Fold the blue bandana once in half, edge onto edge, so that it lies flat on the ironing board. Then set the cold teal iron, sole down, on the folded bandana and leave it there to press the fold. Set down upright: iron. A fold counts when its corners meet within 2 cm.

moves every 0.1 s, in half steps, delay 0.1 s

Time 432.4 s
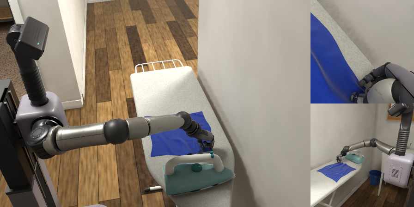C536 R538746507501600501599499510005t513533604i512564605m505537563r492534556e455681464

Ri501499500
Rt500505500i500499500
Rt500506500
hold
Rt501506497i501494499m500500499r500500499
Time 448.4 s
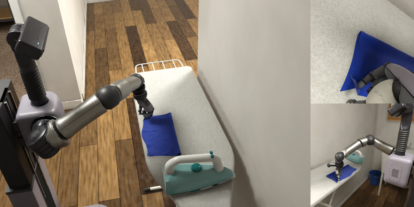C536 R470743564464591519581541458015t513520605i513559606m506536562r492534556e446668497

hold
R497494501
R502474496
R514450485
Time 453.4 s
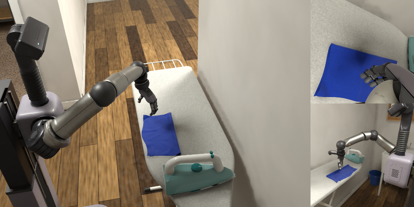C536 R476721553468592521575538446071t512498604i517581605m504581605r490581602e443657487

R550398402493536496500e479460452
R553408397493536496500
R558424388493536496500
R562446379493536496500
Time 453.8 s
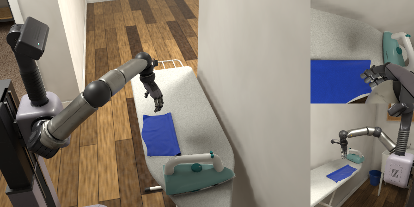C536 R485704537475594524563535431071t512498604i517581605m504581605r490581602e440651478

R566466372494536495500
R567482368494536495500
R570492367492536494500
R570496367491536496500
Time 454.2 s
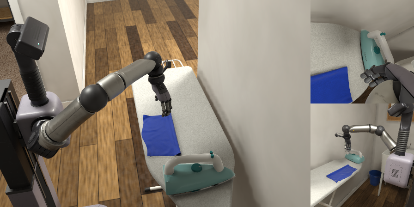C536 R496697516482595525549531418071t512498604i517581605m504581605r490581602e440649469

R570500367491536496500
R570500367493536496500
R568502366494536495500
R567506368494538495500
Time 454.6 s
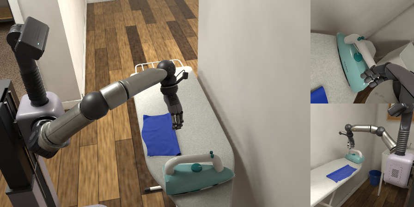C536 R508696494489597524531526409071t512498604i517581605m504581605r490581602e442652463

R564510375492536494500
R558520388493528496500
R551526405495518497500
R539530426496510498500
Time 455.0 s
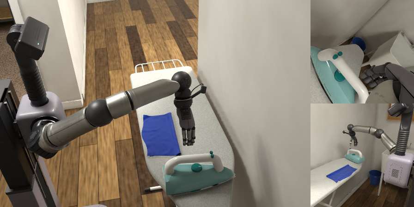C536 R519697473496597522513522403071t512498604i517581605m504581605r490581602e446658461

R529528445498506499500
R516520468
hold
hold
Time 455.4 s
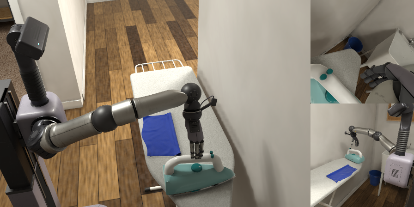C536 R524702462498598521508521403071t512498604i517581605m504581605r490581602e449664461

hold
R499500502
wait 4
R498520504t500507500i500494500m500494500r500494500
R497538505
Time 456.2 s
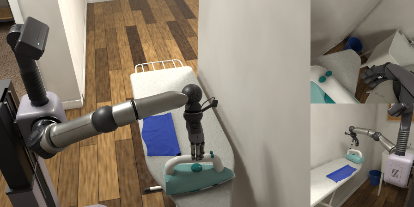C536 R525702462498598521508521403071t512498604i517581605m504581605r490581602e449665461

R496560507500498500500t500507500i500494500
R496572507t500506500i500494500m500495500r500495500
R496574509500496500500t500506500i500494500m500495500r500495500
R494572508t500506500i500494500m500495500r500495500e501506485
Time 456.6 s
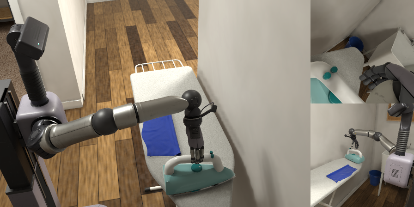C536 R524710463498598521509521403056t512505604i517574605m504575605r490575602e449665458

R495562506t500505500i500494500m500495500r500495500
R496550504500498500500t500505500i500495500m500495500r500495500
R498532504i500495500m500495500r499495500
Rt500504500i500495500m499495500r499495500
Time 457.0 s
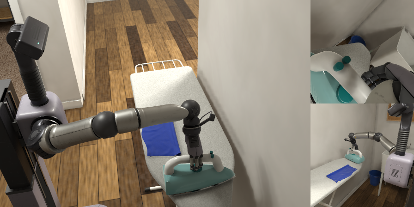C536 R524720464497598521510521403043t512512604i517566605m504568605r490569602e449667456

Rt500504500i500495500m499495500r500495500
Ri500496500m500495500r500495500
Rt500503500i500496500m500495500r500495500
Rt500504500i500496500m500496500r500495500
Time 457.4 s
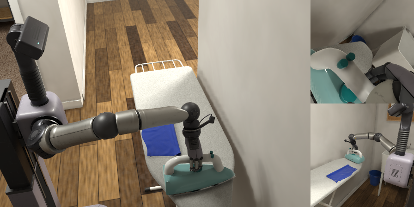C536 R524722464497598521511521403033t512516604i517561605m503562605r489563602e449667456

Ri500496500m500496500r500495500
Rt500504500i500496500m500496500r500495500
Rt500504500i500496500m500496500r500495500
Rt500504500i500496500m500496500r500495500
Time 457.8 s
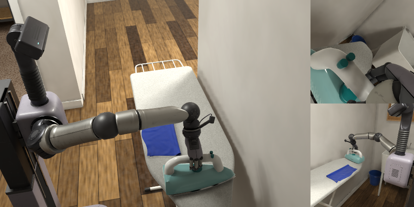C536 R524722464497598521511521403024t512520604i517556605m503557605r489557602e449667456

Rt500504500i500496500m500496500r500495500
Rt500504500i500496500m500496500r500495500
Rt500504500i500496500m500495500r500495500
Rt500504500i500496500m500495500r500495500
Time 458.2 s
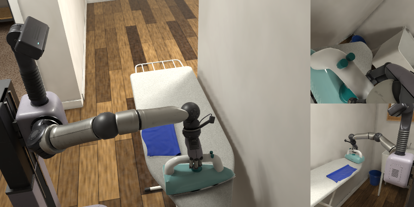C536 R524722464497598521511521403015t512524604i517551605m503552605r489551602e449667456

Rt500499500i500495500m500495500r500495500
Ri500495500m500495500r500495500
Ri501500500m500495500r500496500
Rm500495500
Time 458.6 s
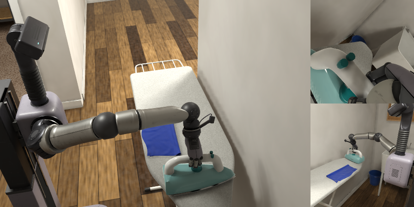C536 R524722464497598521511521403010t512524605i517548606m503547605r489545602e449667456

Rt501513496i500493497m500498498r500498500
Rt503525491i499486494m501496497
Rt504531486i498481492m501495496r501495497
Rt503527488i498483492r502493497
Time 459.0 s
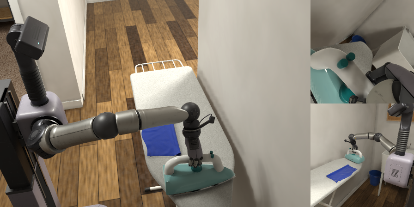C536 R524722464497598521511521403003t513529603i518546605m504542603r489543603e449667456

R497490501501496498500t503524489i498483492
R495472506501490498500r501495498
R489450517501480498500t502524489
R481424533500472500500
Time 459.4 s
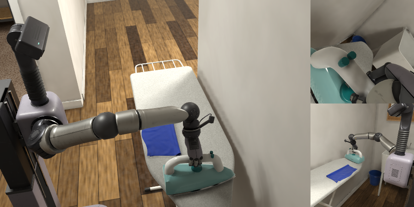C536 R524722464497598521512521403000t514531602i518545604m504539602r490541602e449667455

R474418548498466499500
R470422557498462499500
R473444556501458498500
R474462548501456498500
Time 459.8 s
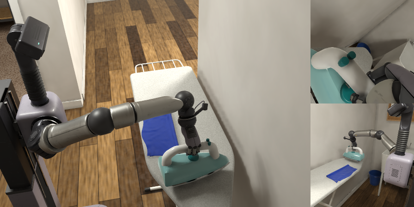C536 R521712471493598520529521407000t513531602i517546604m504539602r490541602e446660455

R475478546500454500500
R473486549500452500500
R470490557500452500500
R469492563501450498500
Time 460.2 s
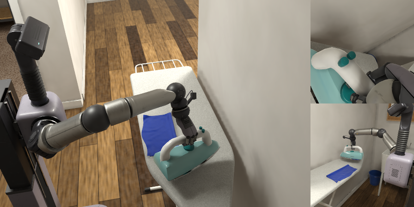C536 R517708478488598517552521417000t513531602i517546604m504539602r490541602e443657453

R465494565501452498500
R465494565500452500500t501523490i499482492
R465494567500452500500
R465494567500452500500
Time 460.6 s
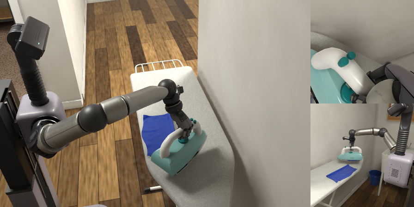C536 R512708489484598514573521435000t513531602i517546604m504539602r490541602e441655451

R466494568500450500500
R466494568500452500500
R466494568501452498500
R465494567501452498500
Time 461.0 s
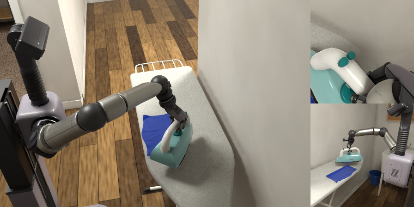C536 R507708499481598509588521457000t513531602i517546605m504539602r490541602e440654452

R465494567500452500500
R465494567500450500500
R465494567500452500500
R465494567503452499500
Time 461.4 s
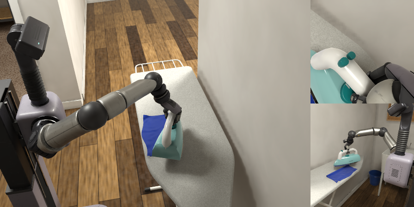C536 R502708510479598503596521483000t513531602i517546605m504539602r490541602e441654453

R465494567502452501500
R465494567500452500500
R468494565500452500500t501522490m500498498r501495497
R470496557501452498500
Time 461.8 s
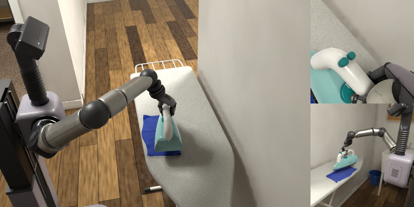C536 R496709521479598498597521510000t513531602i517546605m504539602r490541602e442654455

R473496549501452498500
R474500548501452498500
R473512551500456500500
R468532560500462500500
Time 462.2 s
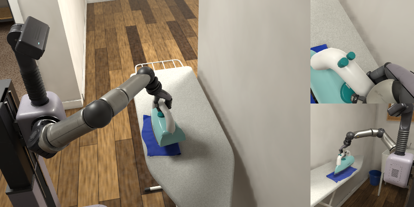C536 R492709530481598492591521536000t512531602i517546605m504539601r490541601e444656458

R470550557500470500500t502522491i499481491r500497498
R476558544502478501500e514518525
R485554526502486501500
R492544512
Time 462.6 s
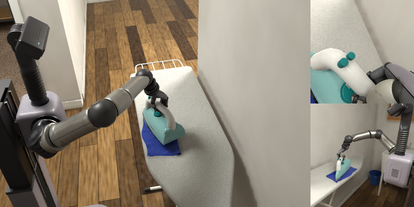C536 R488717539482598488582521553000t512531602i517546604m504539601r490541601e447659462

R496528503501498498500
hold
R496506500
hold
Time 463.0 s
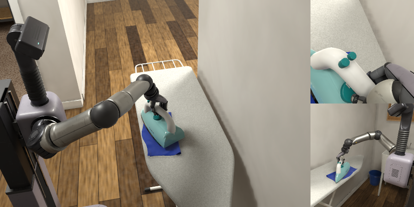C536 R487722540483598489581520556000t512531602i517545604m504539601r489541600e448661463

hold
Ri499484493r501498499
R499494502500500500500m500500501
hold
hold
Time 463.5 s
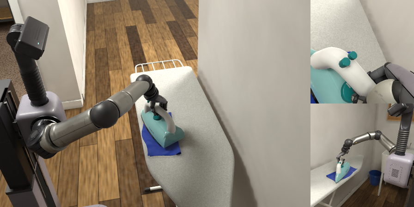C536 R487723540483598489581521555000t512532602i518545604m504539601r490541600e448661463

hold
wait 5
R497502501t502516494i499487494r500499500
Rt501505499i500495499
Rt500499500i499501500m500501500r500501500
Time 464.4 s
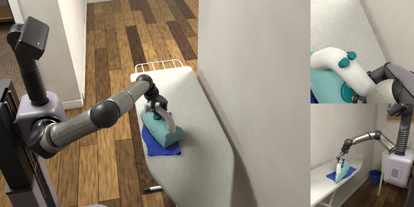C536 R487723540483598489581521555000t512531602i519545604m504539602r490541600e448661463

R497500501t499498500i499502500m500503500r500502500
Rt499498499i500503499m500504500r500504500
Rt500497500i500504500m500505501r500504500
Rt500486501i500515500m500514502r500516501
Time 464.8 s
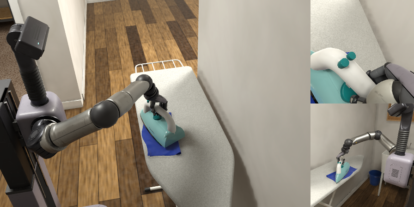C536 R487723540483598489581520555004t512528603i519548605m504541602r490544601e448661463

Rt501478502i499522501m500525503r500525501
Rt501483501m500521502
Rm499515501r500513500
Rt500497500m499508501r500506500
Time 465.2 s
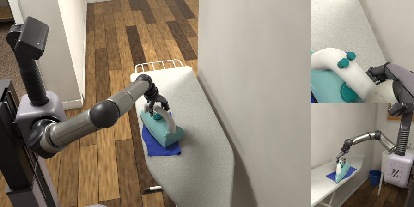C536 R487722540483598489581520556042t512511604i518567605m504563605r490566602e448661463

hold
Rm500503500
hold
R499498502
R499486502
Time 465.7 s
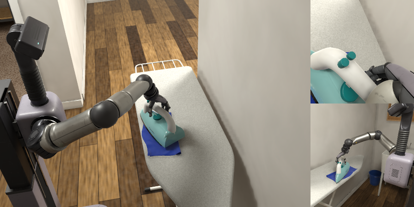C536 R487722540483598489581520556051t512507604i518571605m504571605r490572602e448661463

R501466503
R503438504
R504416502
R497402487498500499500
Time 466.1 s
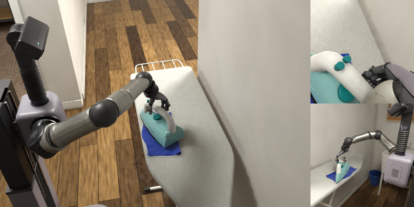C536 R487718540483598489581521556051t512507604i518571605m504571605r490572602e447660463

R488400470
R477412451
R469430440
R470450443
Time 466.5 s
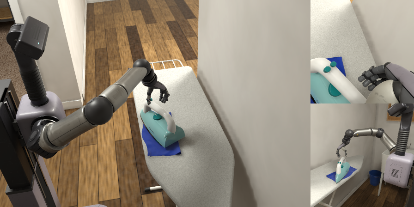C536 R486702537483598488581520555051t512507604i518571605m504571605r490572602e443655460

R475464452
R483478471
hold
R496498496
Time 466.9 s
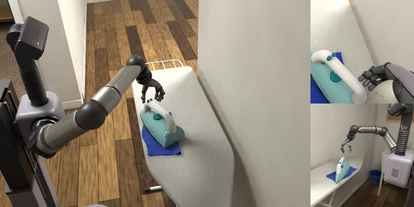C536 R482695528483598488581520555051t512507604i518571605m504571605r490572602e440653452

hold
hold
hold
hold
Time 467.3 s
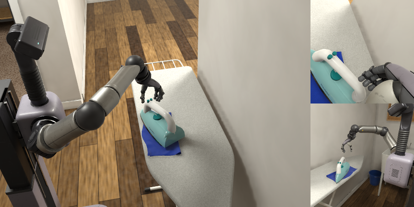C536 R482694528483598488581521555051t512507604i518571605m504571605r490572602e439653451

hold
hold
hold
hold
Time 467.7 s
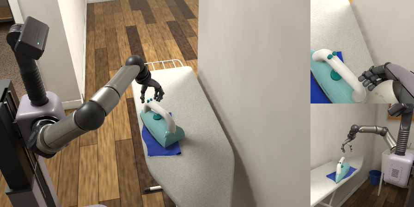C536 R482694528483598488581521555051t512507604i518571605m504571605r490572602e439653451

done
